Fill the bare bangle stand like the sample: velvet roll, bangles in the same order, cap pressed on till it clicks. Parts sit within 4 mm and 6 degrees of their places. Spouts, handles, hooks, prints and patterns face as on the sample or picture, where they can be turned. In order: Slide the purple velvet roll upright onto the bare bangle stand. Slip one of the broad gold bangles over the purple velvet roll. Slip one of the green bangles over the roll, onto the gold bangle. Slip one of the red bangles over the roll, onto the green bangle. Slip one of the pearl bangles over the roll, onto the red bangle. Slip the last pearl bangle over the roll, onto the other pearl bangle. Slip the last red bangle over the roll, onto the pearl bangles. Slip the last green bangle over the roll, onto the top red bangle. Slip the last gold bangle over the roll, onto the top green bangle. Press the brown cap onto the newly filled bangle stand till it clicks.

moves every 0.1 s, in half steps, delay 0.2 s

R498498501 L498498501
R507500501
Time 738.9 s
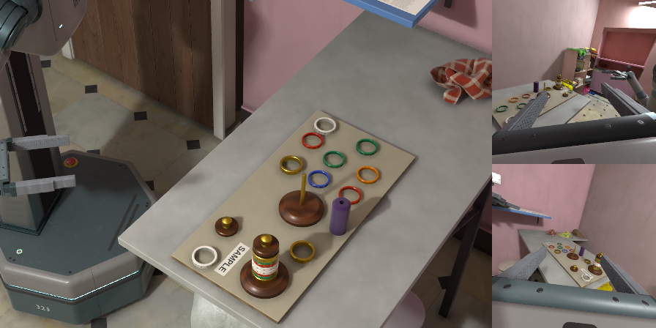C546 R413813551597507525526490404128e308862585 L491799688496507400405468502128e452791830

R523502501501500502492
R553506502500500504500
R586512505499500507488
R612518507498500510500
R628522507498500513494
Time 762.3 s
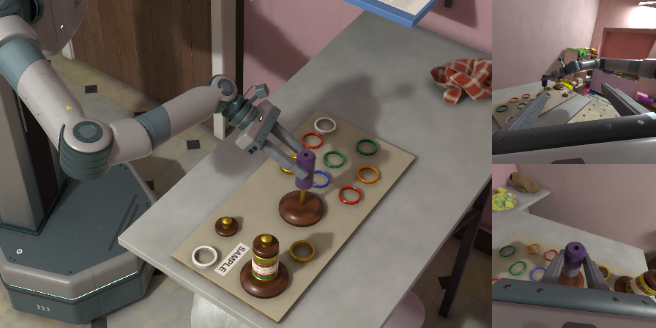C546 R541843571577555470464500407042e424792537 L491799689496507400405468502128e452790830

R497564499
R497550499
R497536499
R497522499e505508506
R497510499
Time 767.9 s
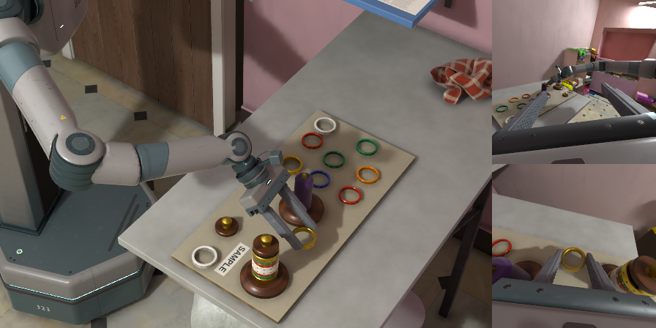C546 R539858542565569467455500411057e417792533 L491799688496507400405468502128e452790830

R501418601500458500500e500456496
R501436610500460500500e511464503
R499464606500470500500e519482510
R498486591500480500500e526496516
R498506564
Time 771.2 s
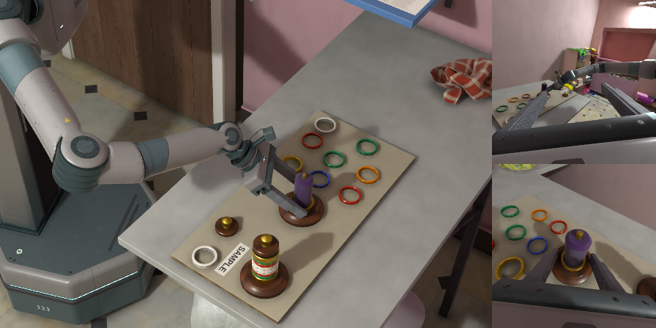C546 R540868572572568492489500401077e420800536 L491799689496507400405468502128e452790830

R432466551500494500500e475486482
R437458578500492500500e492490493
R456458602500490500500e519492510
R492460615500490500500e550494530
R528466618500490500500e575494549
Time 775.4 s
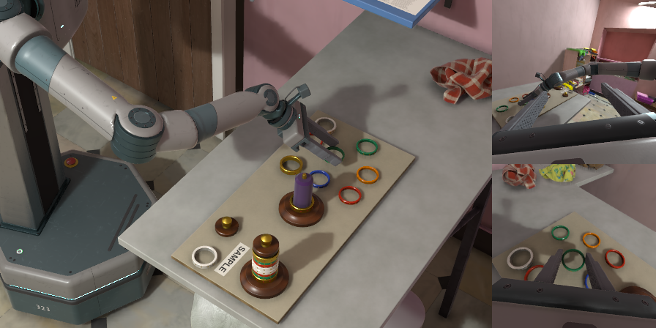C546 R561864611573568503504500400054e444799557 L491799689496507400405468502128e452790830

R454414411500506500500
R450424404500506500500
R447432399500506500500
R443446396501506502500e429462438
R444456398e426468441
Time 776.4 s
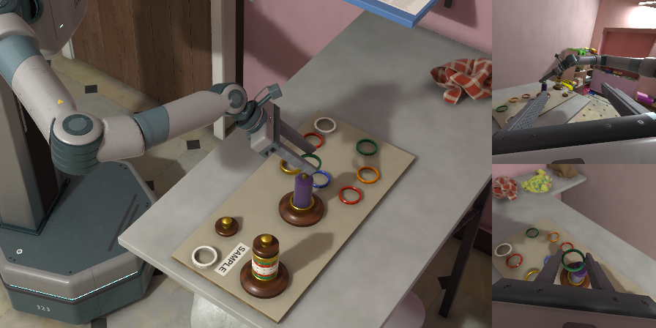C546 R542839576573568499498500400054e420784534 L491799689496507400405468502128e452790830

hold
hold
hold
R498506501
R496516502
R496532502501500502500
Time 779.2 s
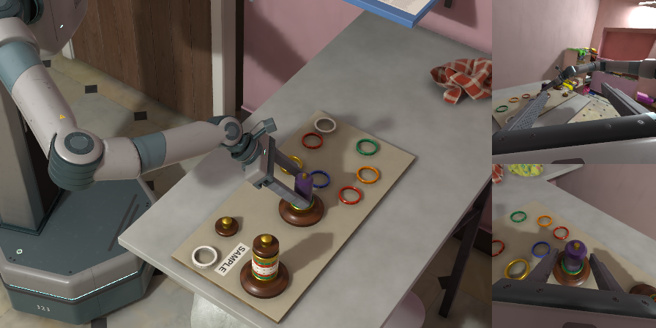C546 R540859572573569495493501400074e418795534 L491799688496507400405468502128e452790830

R526386516499544498500
R541406526499544498500
R558454537497546499500
R568500543497546499500
R572544546497546499500
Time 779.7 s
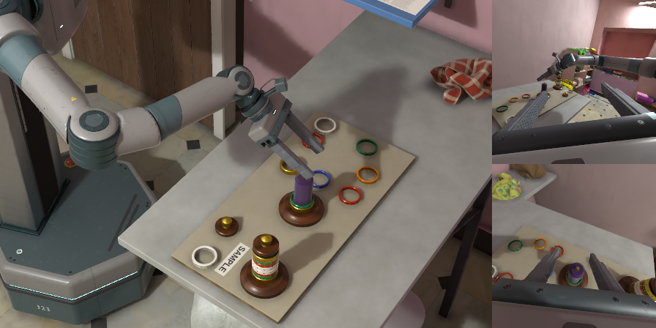C546 R545836575569568475466501406074e428786540 L491799689496507400405468502128e452790830

R568570543499546498500
R561590538499542498500e592550632
R553598533499540498500
R542594523499532498500
R530582514499524498500
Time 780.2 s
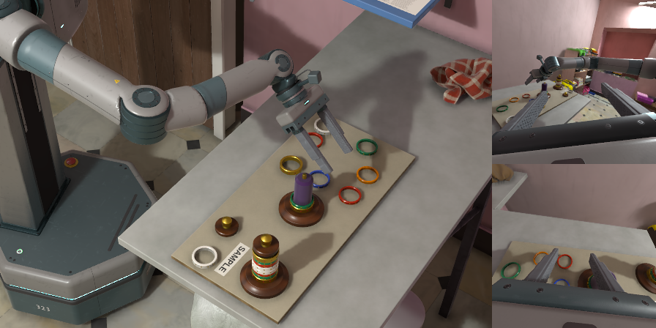C546 R561849584556568452435500424074e453793568 L491799689496507400405468502128e452790830

R515564503499516498500
R506544499
R501524497499504498500
hold
hold
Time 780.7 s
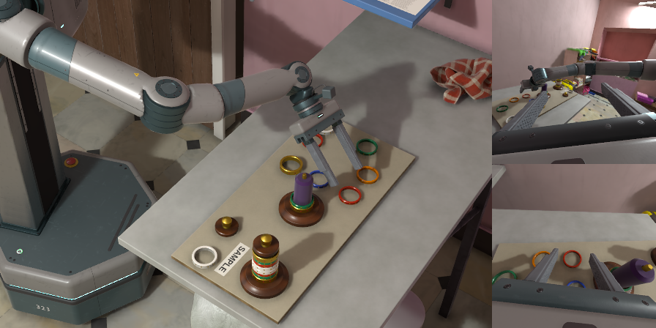C546 R566862586550567445426500432074e459801581 L491799689496507400405468502128e452790830

hold
hold
R502510495
R506524490
R510538485
R513542482
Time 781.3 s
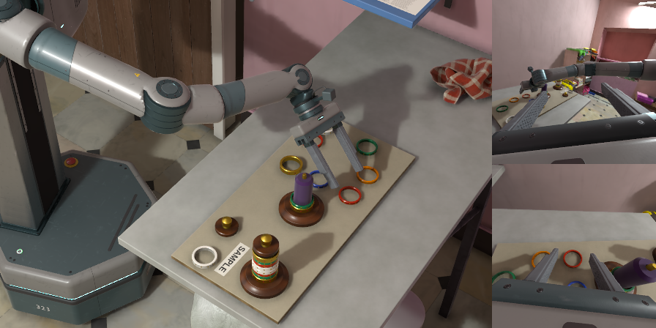C546 R566864586550567445426500432074e459802582 L491799689496507400405468502128e452790830

R513540482
R510532485
R506524490
R503516494
hold
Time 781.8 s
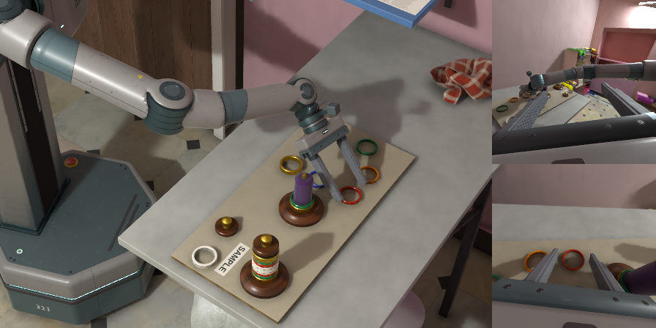C546 R569872583550567445426500432074e459805585 L491799689496507400405468502128e452790830

hold
hold
R496496497500500500476
hold
hold
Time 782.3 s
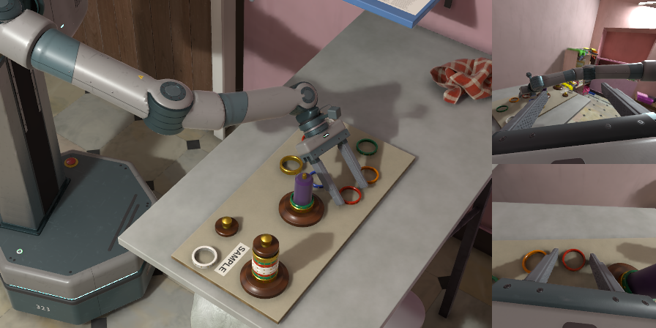C546 R570873582550567445426500432059e459807586 L491799689496507400405468502128e452790830

R497498499
R497496499
R497484499
R495464498500498500500
R488430495500490500500
R478404493500480500500
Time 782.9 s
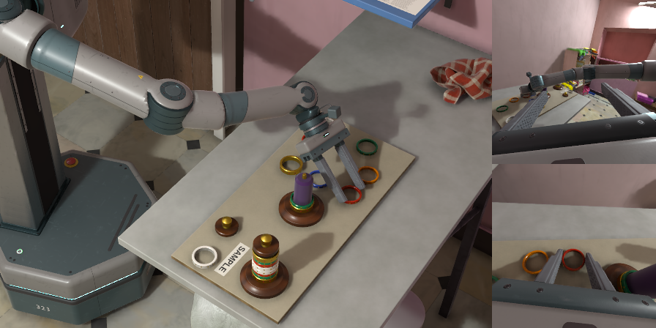C546 R570872582550567445426500432054e459806586 L491799689496507400405468502128e452790830

R467390488502468499500
R452390482503460501500
R438398476501454502500
R425410474501454502500e414444371
R414424469500454500500e399452372
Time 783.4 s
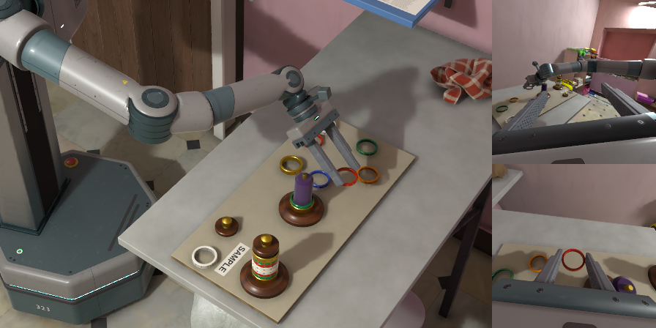C546 R563851580561567457443500418054e450794563 L491799689496507400405468502128e452790830

R404438467500456500500e389460380
R403460465500464500500e394470397
R412480470501476502500e409482421
R436502477501486502500
R461514486
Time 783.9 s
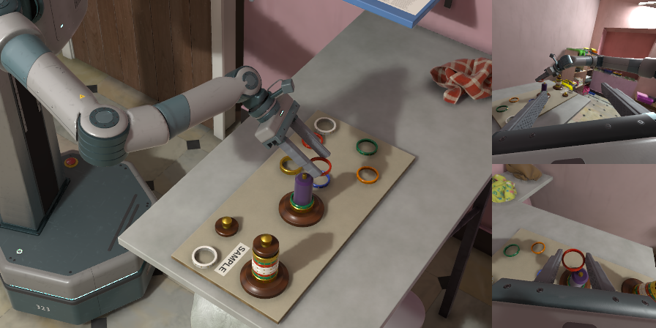C546 R545839573571566476468500405054e428786540 L491799689496507400405468502128e452790830

R481514494
hold
R496502500
hold
hold
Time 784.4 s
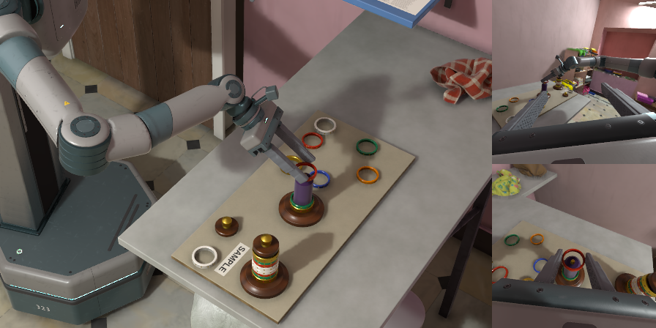C546 R540841572571567478470500404054e424787536 L491799689496507400405468502128e452790830

R497506499
R497514499
R497530499
R498542501499500498500
R498556501
R498564501
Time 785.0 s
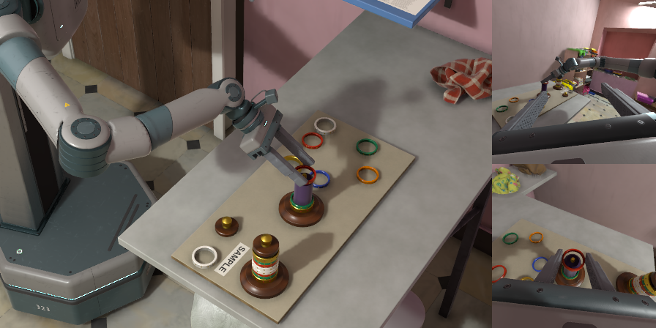C546 R540845571571567478470500404054e424789537 L491799689496507400405468502128e452790830

R497564499
R497560499e505530509
R497552499
R497540499
R497528499
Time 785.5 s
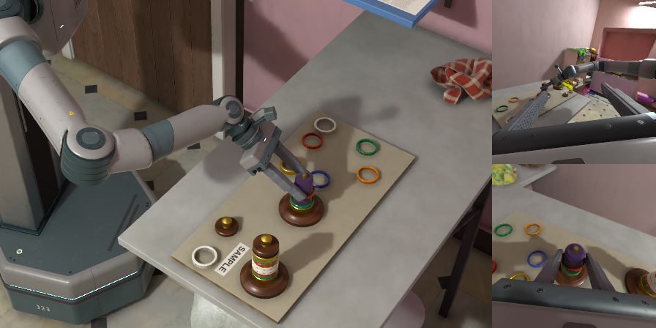C546 R540859572571567478470500405054e424796538 L491799689496507400405468502128e452790830

R497518499
hold
R497502499502500499521
hold
hold
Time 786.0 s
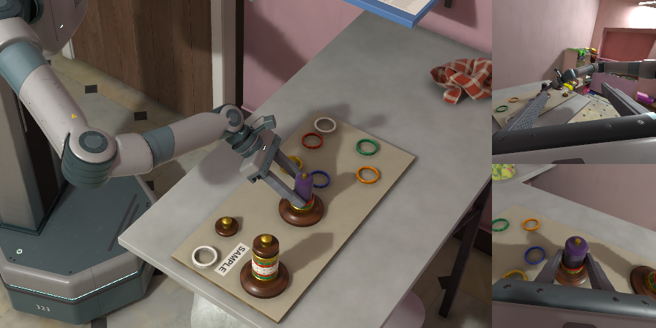C546 R540863572571567478470500404071e424799538 L491799689496507400405468502128e452790830

hold
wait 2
R485494506
R470490516500496500500
R453482543500492500500
R441476572500486500500e491488491
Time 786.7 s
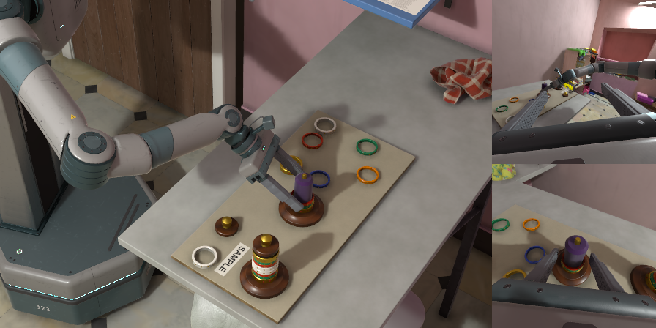C546 R539863572571567478470500404075e423799538 L491799689496507400405468502128e452790830

R449476606500482500500
R468478625499478503500
R492484640499474503500
R512486643499470503500e564498550
R527492642501470502500e566498553
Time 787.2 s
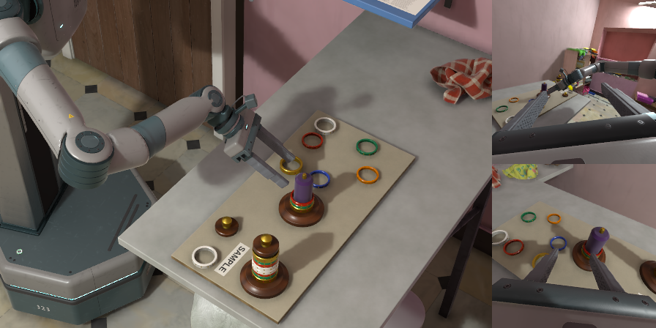C546 R530858593573567488484500401075e425798539 L491799689496507400405468502128e452790830

R537492639501468502500e570494560
R546496636501470502500e572498568
R554498634501470502500e573498575
R562502628500472500500e575496583
R565508620500476500500
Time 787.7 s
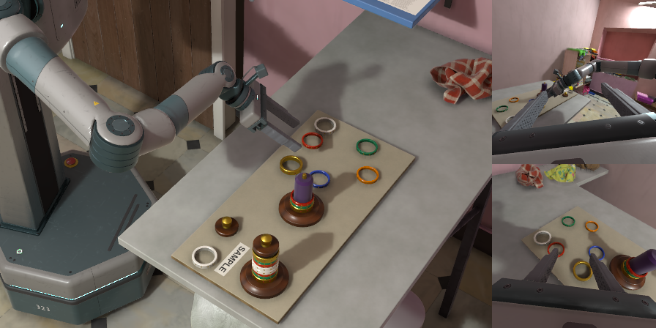C546 R538857619573568502503500400075e437797549 L491799689496507400405468502128e452790830

R561514599500480500500
R553520579500486500500
R539522549500490500500
R524520528502494499500
R512514510
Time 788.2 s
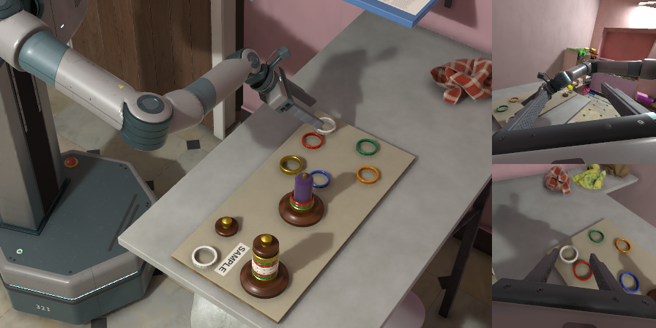C546 R552861642571569513519499402075e452799567 L491799689496507400405468502128e452790830

hold
hold
hold
R503508501
R510522502
R516534505e510516524
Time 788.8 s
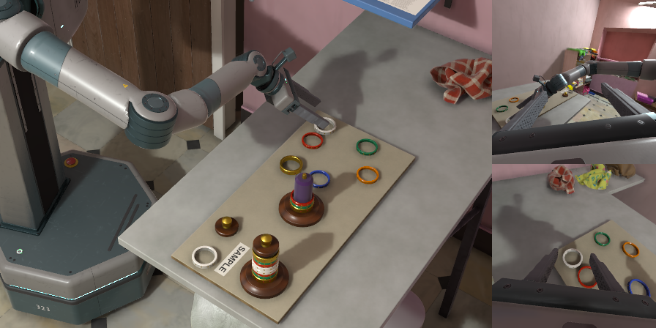C546 R553863643571568515520500402075e452800569 L491799689496507400405468502128e452790830

R521540505
R518538504
R514534502
R510524502
R506514499
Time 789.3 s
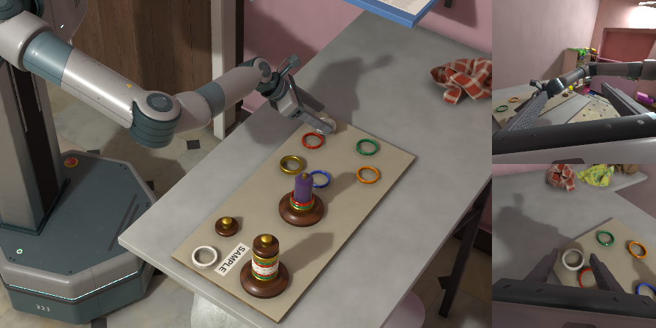C546 R557870644571569515520500402075e454803572 L491799689496507400405468502128e452790830

hold
hold
hold
R497498499500500500478
hold
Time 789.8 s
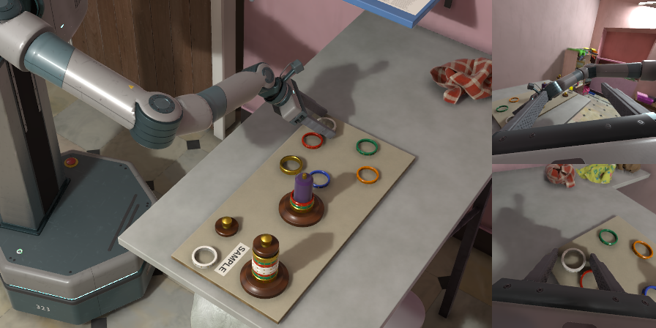C546 R559873645571568515520500402075e454806574 L491799689496507400405468502128e452790830

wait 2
R497496499
R497482495500500500495
R495464487
R490436464
R482416440e478440441
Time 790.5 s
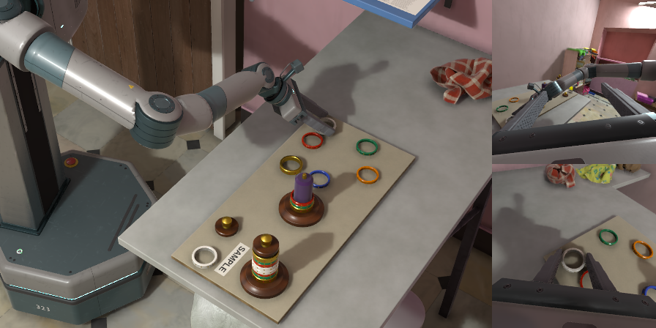C546 R559872645571569515520500402057e454804573 L491799689496507400405468502128e452790830

R477406413e467430425
R471410393e455430415
R467420382e445438412
R466426375e435442410
R466434371e430446415
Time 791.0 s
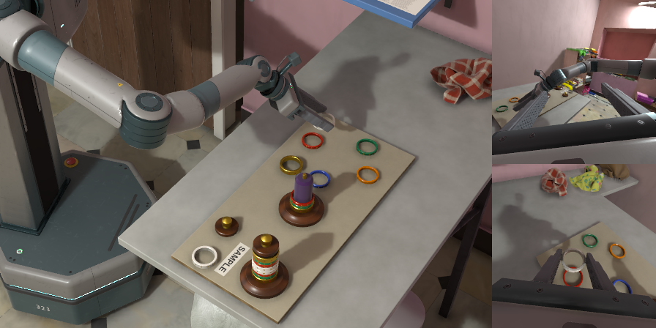C546 R555857632572568514520500402057e449794562 L491799689496507400405468502128e452790830

R464440367
R465450365
R464456363
R464464363e422470437
R464472363e422472442
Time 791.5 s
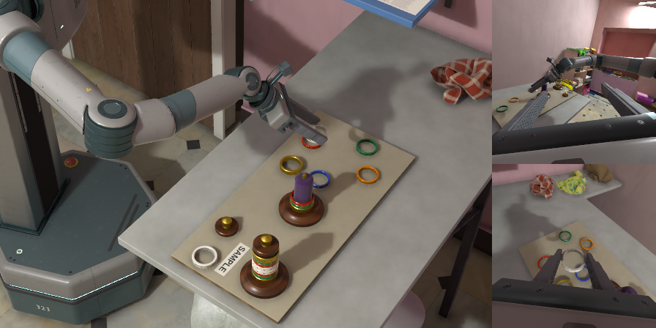C546 R548843603571569515520500402057e430782541 L491799689496507400405468502128e452790830

R467484377
R472494395
R480506427
R487512455
R492512477
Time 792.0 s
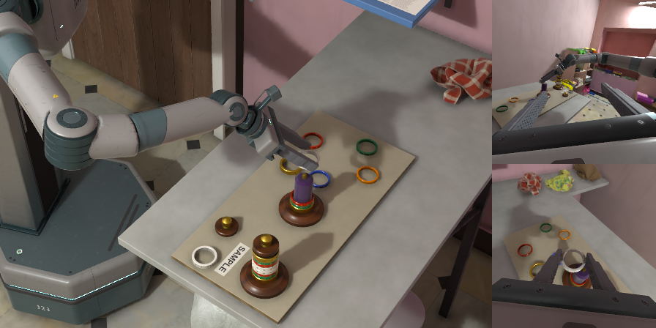C546 R542839579571569515520500402057e417779532 L491799689496507400405468502128e452790830

hold
hold
hold
hold
R498508501
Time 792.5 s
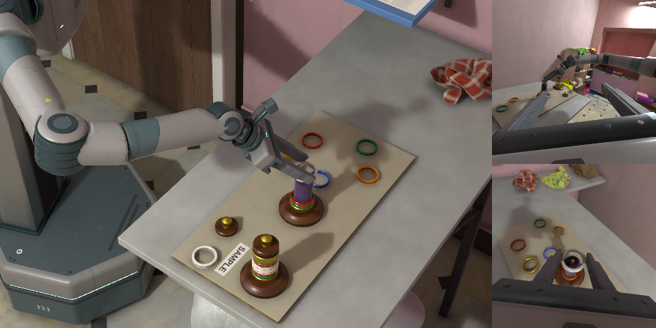C546 R540841573571569515520500402057e414780530 L491799688496507400405468502128e452790830

R498518501
R498536501
R498550501
R498562501e511530508
R496566502e508530507
R498560501e508528507
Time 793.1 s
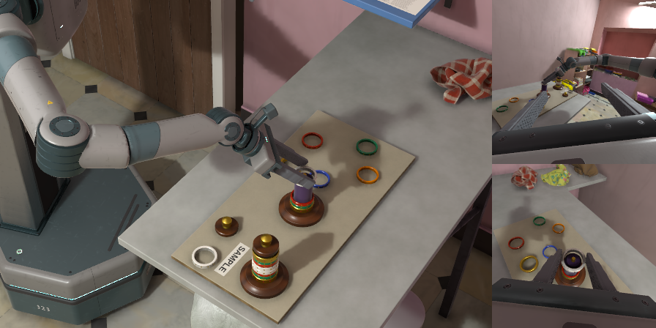C546 R540848573571569515520500402057e415784531 L491799689496507400405468502128e452790830

R497552499e505528506
R498536501e508520507
R498524501
hold
R497504499500500500520
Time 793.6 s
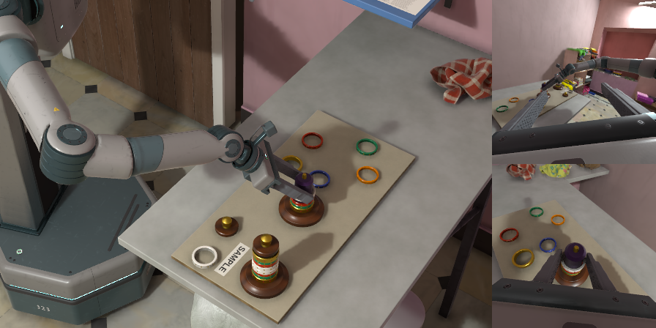C546 R540859573571569515520500402057e416789532 L491799688496507400405468502128e452790830

hold
hold
hold
hold
hold
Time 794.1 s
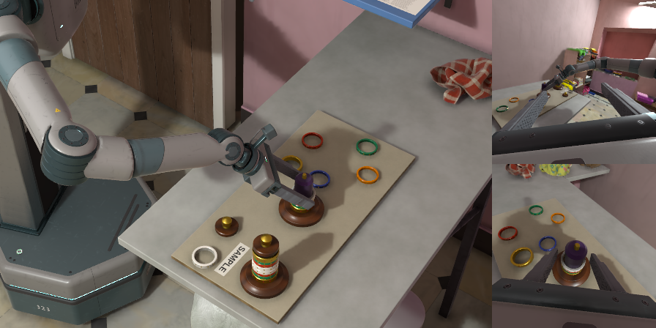C546 R540860573571569515520500402077e416789532 L491799689496507400405468502128e452790830

R484494495500502500500
R465490489500506500500
R434486474500512500500
R406482459501520502500
R385482440502530504500e405498457
R378484431500536504500e400498460
R372490425500540504500e397496464
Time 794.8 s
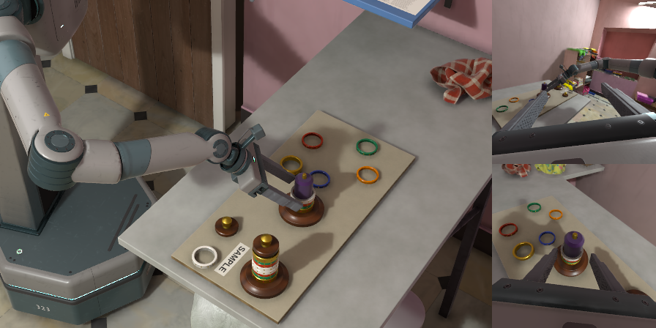C546 R529858568572569509512500401077e404789526 L491799689496507400405468502128e452790830

R373494422500542504500e400494469
R372496420500544504500
R372500420500544504500
R373504422501542506500
R377510425500540504500
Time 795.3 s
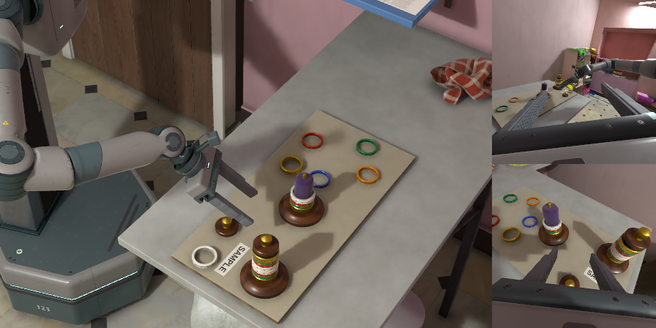C546 R506857554570571491486501401077e386789520 L491799688496507400405468502128e452790830

R392516432500532504500
R413524442499524503500
R445526459501516502500
R471526475
R490518489501504502500
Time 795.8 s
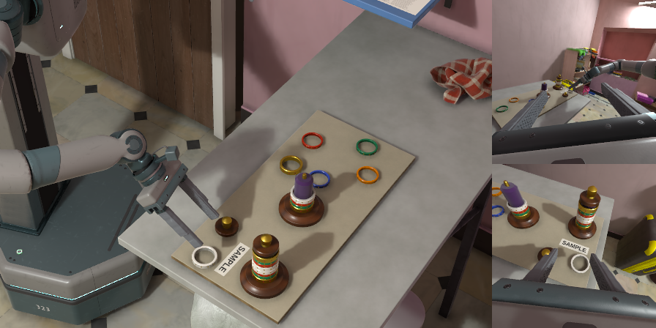C546 R480860538563573473460500408077e365788518 L491799688496507400405468502128e452790830

hold
hold
hold
hold
R504510498
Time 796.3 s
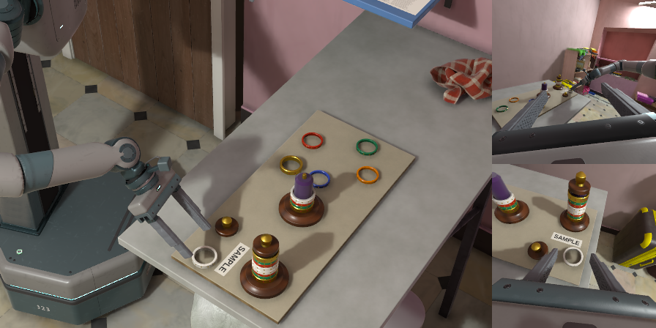C546 R478863536561574471457500410077e365788518 L491799688496507400405468502128e452790830

R511522494
R516536492
R519542492e531514504
R517540493498500501500e531514504
R514532493e527512504
R511524494e520512503
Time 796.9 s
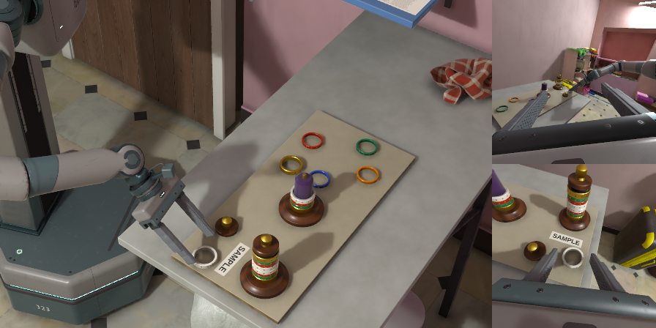C546 R481868535561574471457500410077e368790518 L491799688496507400405468502128e452790830

R508514498499500498500e514506502
hold
R500502500
hold
R498498501500500500476
